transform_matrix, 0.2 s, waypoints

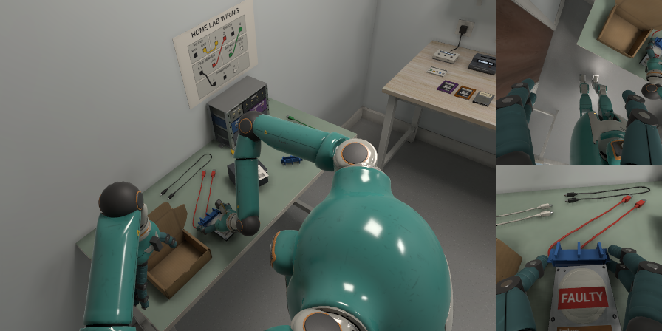R 500 -219 23, 77 -33 -55, -40 -92 -1, 87, tips 0 -56 145, 12 50 146, -12 46 146. L 406 169 360, 0 0 -100, 0 -100 0, 126, tips 0 75 145, 12 -74 147, -12 -74 147. Base. Camera 12 481 1077, 30 -65 -70, -94 -32 -9
right matrix: 0.499 -0.396 0.770 0.500 -0.224 -0.918 -0.327 -0.219 0.837 -0.009 -0.547 0.023; gripper: 0.087; thumb: 0.000 -0.056 0.145; index: 0.012 0.050 0.146; middle: -0.012 0.046 0.146
left matrix: 1.000 0.000 -0.002 0.406 0.000 -1.000 0.004 0.169 -0.002 -0.004 -1.000 0.360; gripper: 0.126; thumb: 0.000 0.075 0.145; index: 0.012 -0.074 0.147; middle: -0.012 -0.074 0.147
base: 0.000 0.000 0.000

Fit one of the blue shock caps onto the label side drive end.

right matrix: 0.500 -0.397 0.769 0.500 -0.228 -0.918 -0.326 -0.220 0.835 -0.012 -0.550 0.022; gripper: 0.117; thumb: 0.000 -0.067 0.145; index: 0.012 0.065 0.146; middle: -0.012 0.072 0.144
